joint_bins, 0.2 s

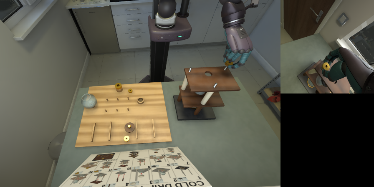R joints 10 20 33 97 -22 29 13, 575 172 299, 2 -1 -100, 94 34 2, 19, tips 15 29 124, 23 64 125, 5 63 125, -10 43 56, -22 42 51. Torso joints 763. Base. Camera 957 -191 662, -58 -2 -82, 5 100 -5

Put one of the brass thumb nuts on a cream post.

128 128 128 129 128 127 128 12 128 128 128 128 128 128 128 128 128 128 128 128 128 128 128 128 128 128 128
